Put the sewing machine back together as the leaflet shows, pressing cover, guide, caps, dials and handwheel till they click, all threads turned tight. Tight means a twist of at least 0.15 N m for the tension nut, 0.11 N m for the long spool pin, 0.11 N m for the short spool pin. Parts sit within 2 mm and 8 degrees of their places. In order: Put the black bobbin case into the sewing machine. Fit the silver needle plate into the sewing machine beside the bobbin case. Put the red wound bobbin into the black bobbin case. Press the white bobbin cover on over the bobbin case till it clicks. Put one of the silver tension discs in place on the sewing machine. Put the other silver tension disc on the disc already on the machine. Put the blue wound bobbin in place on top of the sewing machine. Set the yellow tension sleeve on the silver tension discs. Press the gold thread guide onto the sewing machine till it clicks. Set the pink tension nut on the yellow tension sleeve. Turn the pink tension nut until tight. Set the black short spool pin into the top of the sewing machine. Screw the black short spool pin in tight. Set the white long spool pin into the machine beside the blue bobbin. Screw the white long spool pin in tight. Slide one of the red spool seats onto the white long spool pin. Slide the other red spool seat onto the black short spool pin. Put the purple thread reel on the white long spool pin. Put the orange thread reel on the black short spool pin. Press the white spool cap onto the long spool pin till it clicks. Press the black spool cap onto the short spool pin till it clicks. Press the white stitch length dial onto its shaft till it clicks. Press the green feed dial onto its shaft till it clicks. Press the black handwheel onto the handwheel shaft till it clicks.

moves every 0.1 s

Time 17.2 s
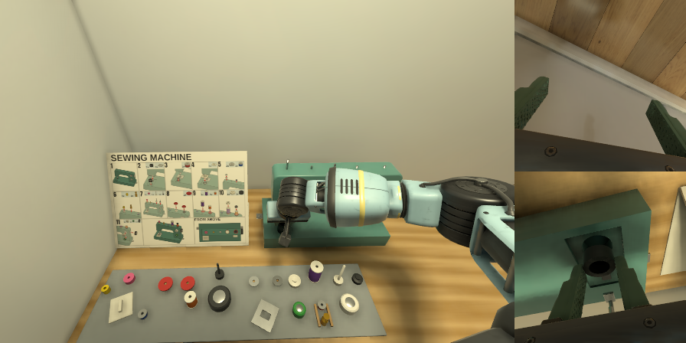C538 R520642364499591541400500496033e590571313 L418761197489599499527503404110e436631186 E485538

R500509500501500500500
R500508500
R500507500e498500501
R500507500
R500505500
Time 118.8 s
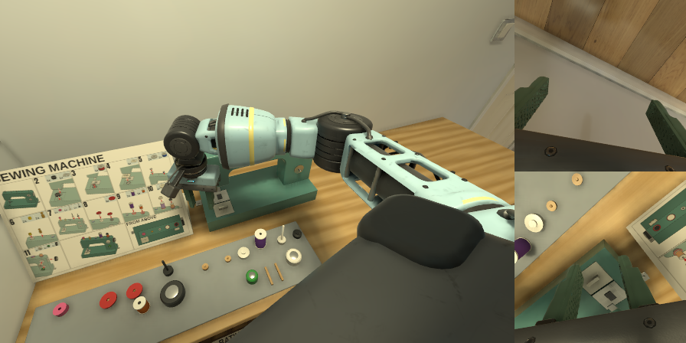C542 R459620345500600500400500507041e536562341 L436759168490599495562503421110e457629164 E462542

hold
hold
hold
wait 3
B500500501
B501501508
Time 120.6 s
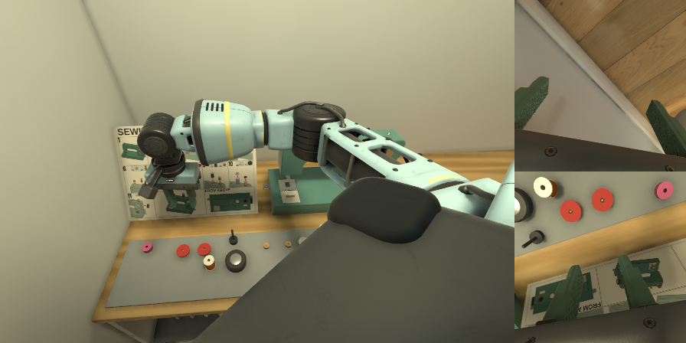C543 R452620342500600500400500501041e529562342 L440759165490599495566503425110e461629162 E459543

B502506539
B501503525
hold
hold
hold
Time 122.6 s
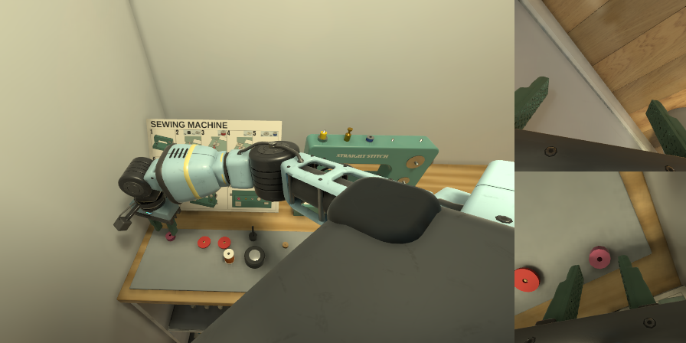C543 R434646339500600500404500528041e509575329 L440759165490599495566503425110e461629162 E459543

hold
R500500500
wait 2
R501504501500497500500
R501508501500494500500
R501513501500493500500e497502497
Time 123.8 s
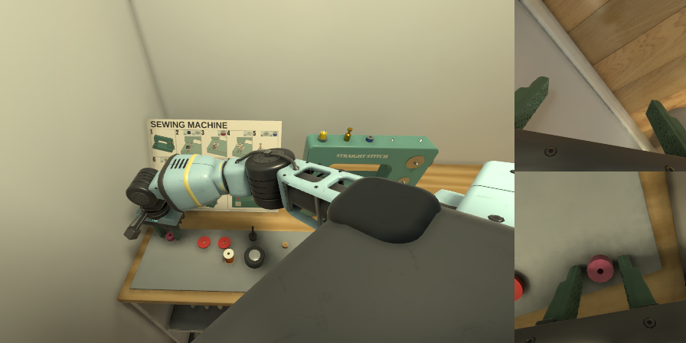C543 R435655340500600500401500517041e508578327 L440759165490599495566503425110e461629162 E459543

hold
hold
hold
R501500500500501500477
hold
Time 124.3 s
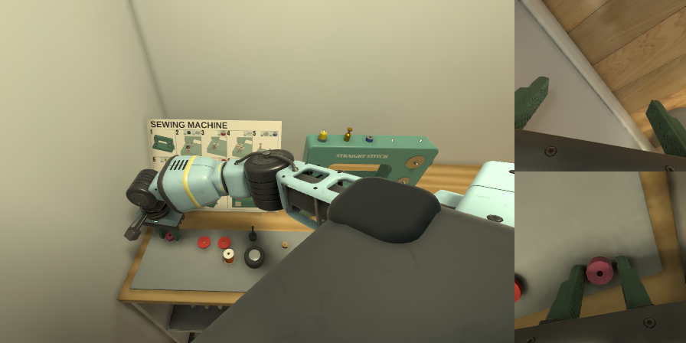C543 R435656339500600500401500517029e507578326 L440759165490599495566503425110e461629162 E459543

R500500500
hold
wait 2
R500497500
R500493500500499500500
R502486502500498500500
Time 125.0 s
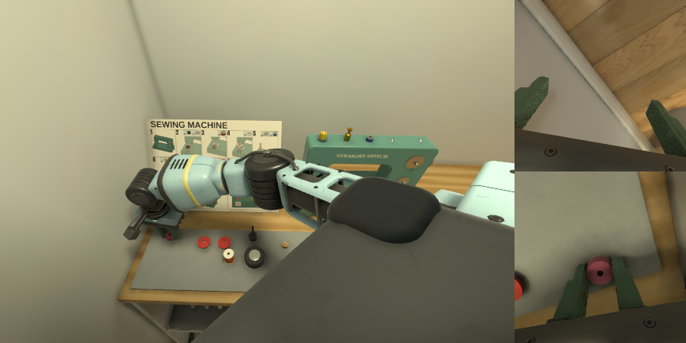C543 R435654339500600500401500517027e508578327 L440759165490599495566503425110e461629162 E459543

R505479505500496500500
R509469510500493500500
R513462514500489500500
R516457517500487500500
R518456518500486499500e519475518
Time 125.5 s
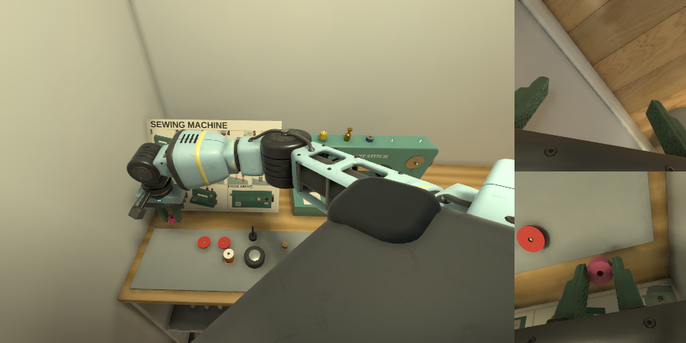C543 R440637345499600500400499501027e516570335 L440759165490599495566503425110e461629162 E459543

R518455518499485499500e519474516
R518455518499485499500e518476513
R518455519500486500500e518477511
R518455519500486500500e517477510
R518455518500485500500e515477508
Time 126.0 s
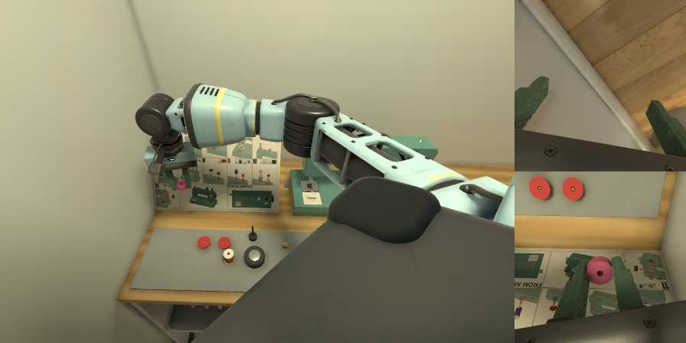C543 R449613355500600500403500474027e525557342 L440759165490599495566503425110e461629162 E459543

R518456518500485499500e514478506
R517454518500485500500
R517458517500486499500
R514464515500489500500
R509476510500492500500
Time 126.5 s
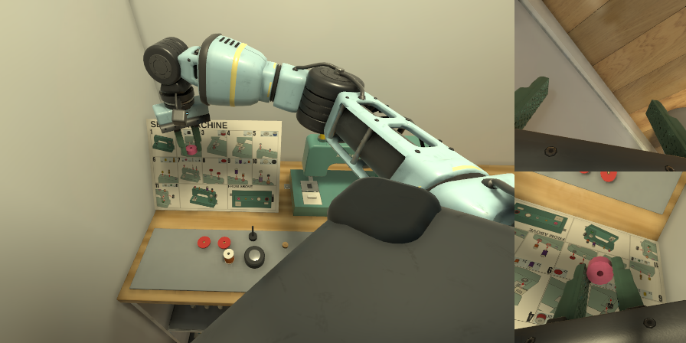C543 R458590365500600500413500450027e532546345 L440759165490599495566503425110e461629162 E459543

R505488506
hold
hold
hold
E508500
E531500
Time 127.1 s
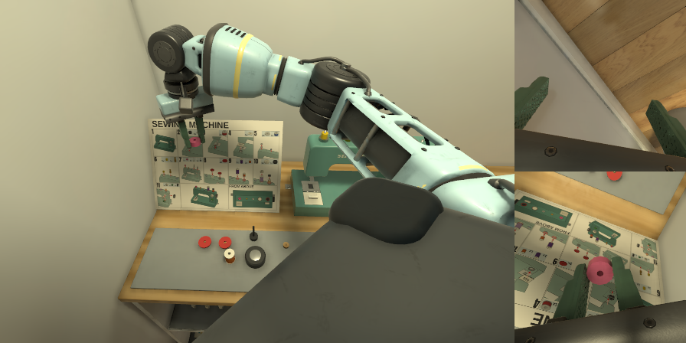C543 R461587367500600500414500449027e534545344 L439759166490599495565503424110e460629163 E460543

E557500
E573500
E566500
hold
hold
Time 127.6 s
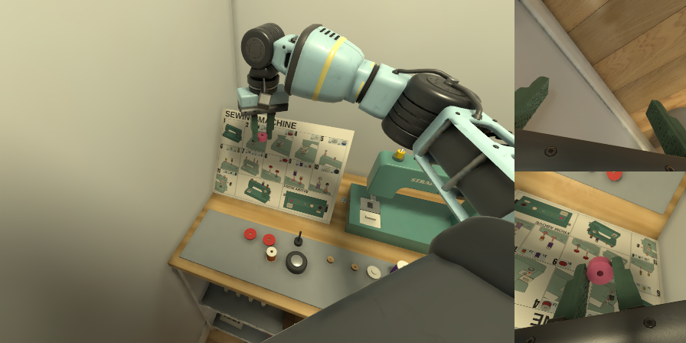C543 R504587372500600500403500477027e567545329 L423759187489599498540503408110e442629178 E477543

hold
hold
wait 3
B500499497
B499498487
B497495471
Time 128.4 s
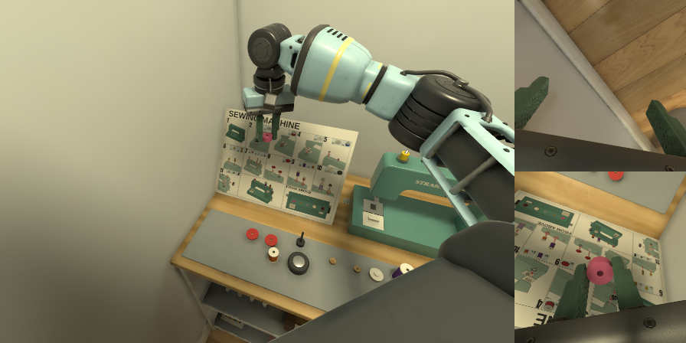C543 R506587372500600500402500478027e569545328 L423759188489599498539502408110e442629179 E478543

B495493454
B494491442
B493489434
B493489431
B494489434
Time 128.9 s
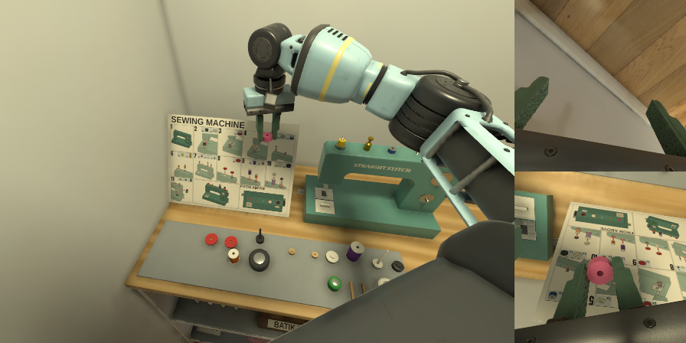C543 R506587372500600500402500478027e568545328 L423759188489599498539503408110e441629179 E478543

B494491442
B495493454
B497495469
B499498486
hold
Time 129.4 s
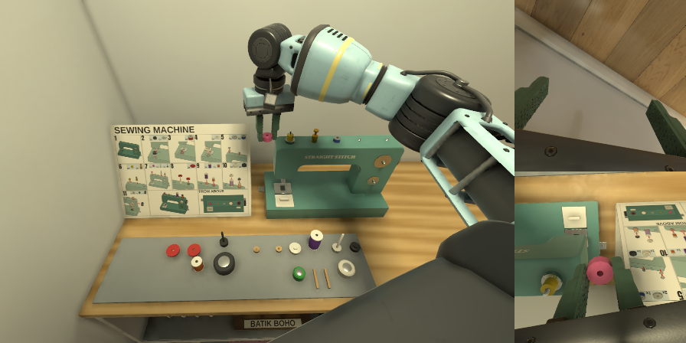C543 R506587372500600500402500478027e568545328 L422759188489599498539503408110e441629179 E478543

hold
hold
hold
hold
hold
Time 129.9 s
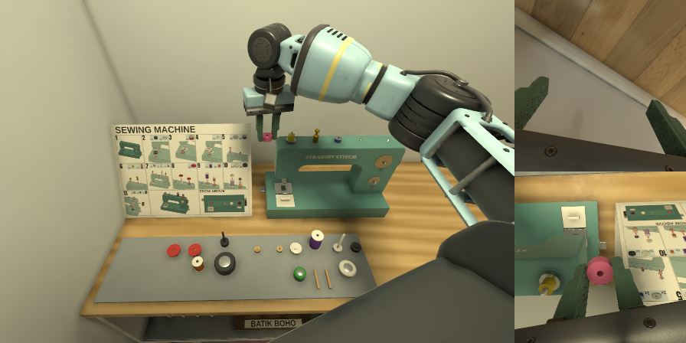C543 R506587372500600500402500478027e568545328 L423759188489599498539503408110e441629179 E478543

hold
hold
R501499500
R505496503500498500500
R511491506500494500500
R522483511500489500500
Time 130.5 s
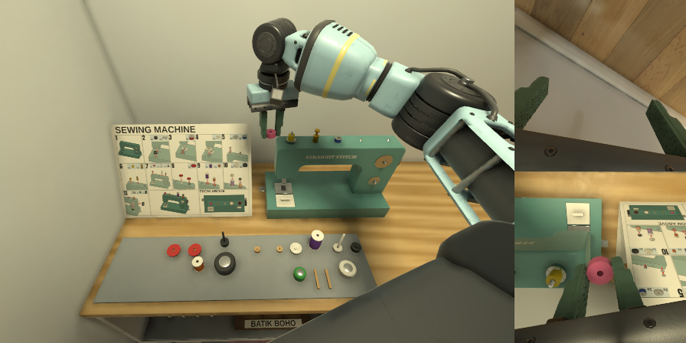C543 R509585374500600500404500472027e570544328 L423759188489599498539503408110e442629179 E478543

R530476515500486500500
R532475516500485500500
R528481514500486500500
R521491510500490500500
R512500506500494500500
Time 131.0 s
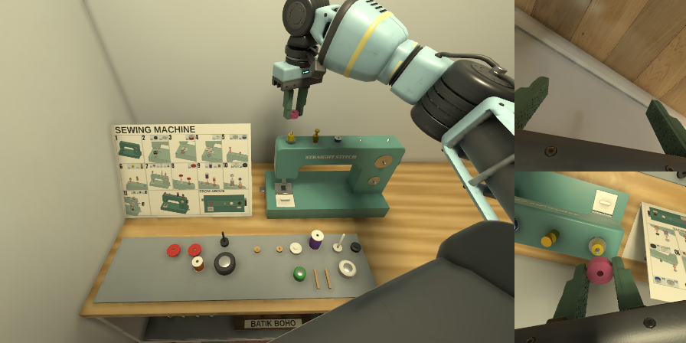C543 R523576381499600500413499451027e575540327 L423759188489599498539503408110e441629179 E478543

R505506503
R502507501
hold
R500501500
hold
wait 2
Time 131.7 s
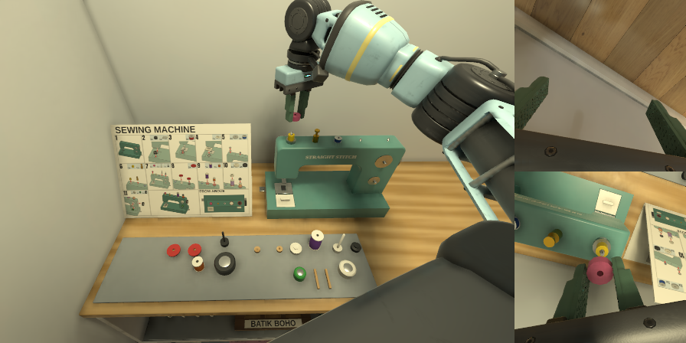C543 R524578381500600500413500450027e576541327 L423759188489599498539503408110e441629179 E478543

R499503500
R499507500
R498512500
R498514500
R498515500
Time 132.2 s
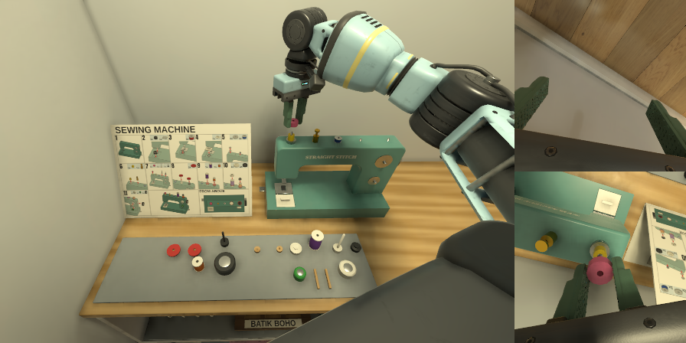C543 R523583381500600500413500450027e576543327 L423759188489599498539503408110e441629179 E478543

R499513500e502503500
R500511500
R500509500
R500508500
R500508500
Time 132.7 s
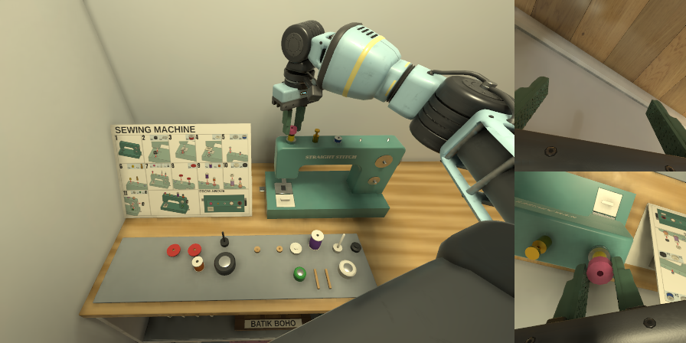C543 R523588381500600500413500450027e577545327 L423759188489599498539503408110e442629179 E478543

R500507500
R500504500
hold
R499502500500503500500
R499502500500520500500
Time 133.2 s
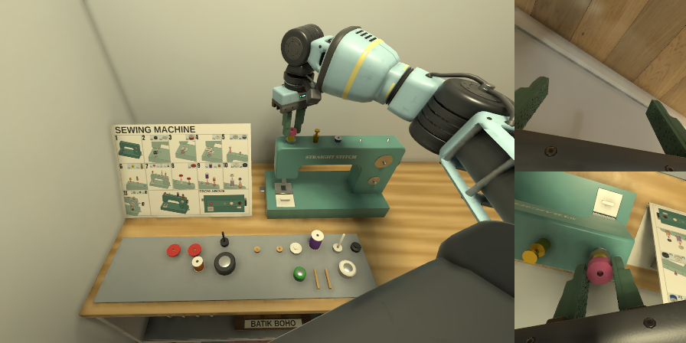C543 R523589381500600500411500455027e577546327 L423759188489599498539503408110e441629179 E478543

R500502500500539500500
R500502500500548500500e501500500
R500502500500550500500
R500502500500550500500
R499502500500550500500
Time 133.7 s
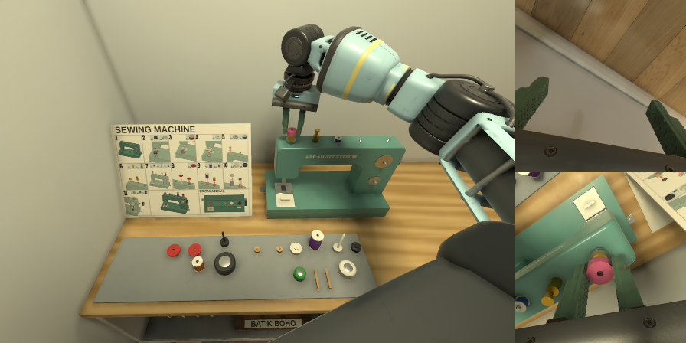C543 R524589381500600500408500539027e577546327 L423759188489599498539503408110e442629178 E478543

R499501500500550500500e500500500
R499501500500550500500
R500501500500550500500
R499501500500550501500
R499501500500550501500e500500500
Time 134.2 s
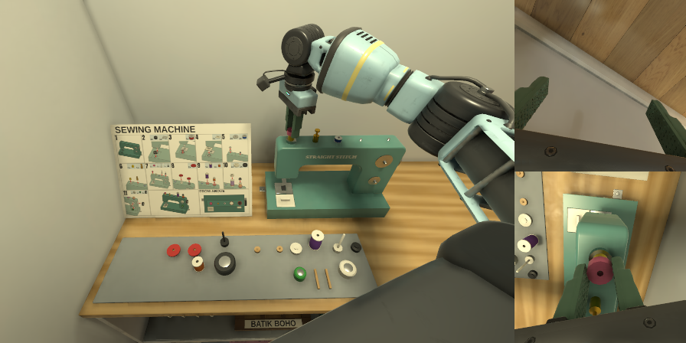C543 R524589381500600500475500597027e577547327 L423759188489599498539503408110e442629178 E478543

R499501500500550500500
R499501500500550500500
R499501500500546501500
R499501500500529501500
R499501500500511500500
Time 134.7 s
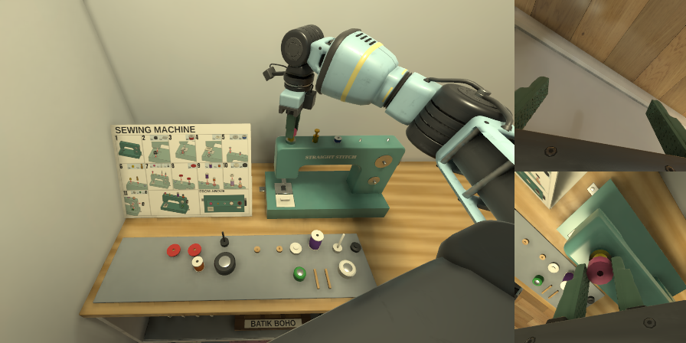C543 R524589381500600500545500589027e577548327 L423759188489599498539503408110e441629179 E478543

hold
hold
R499501500500500500510
hold
hold
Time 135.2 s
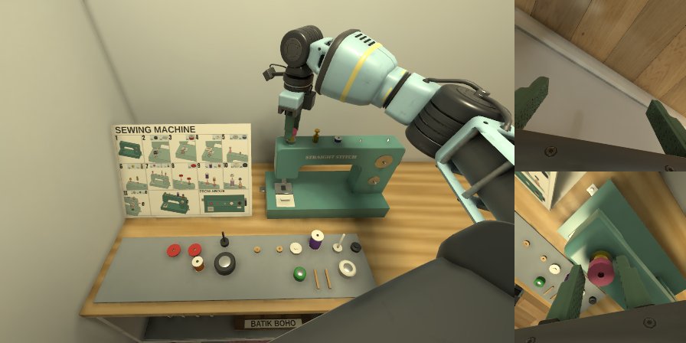C543 R523590381500600500545500589037e577548327 L423759188489599498539503408110e441629179 E478543

hold
R501500500500495500500
R500500500500477500500e501496500
R500500501500457500500
R500499501500446500500
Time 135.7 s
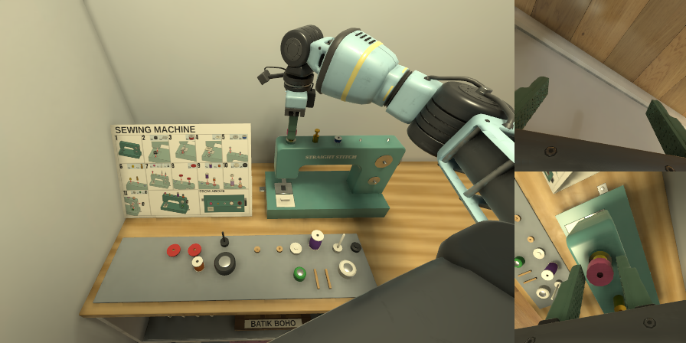C543 R524589381500600500504500600037e577547327 L423759188489599498539503408110e442629179 E478543

R500500500500444500500
R500501500500444500500e501498500
R500500500500444500500
R500499500500445500500
R500500500500444500500
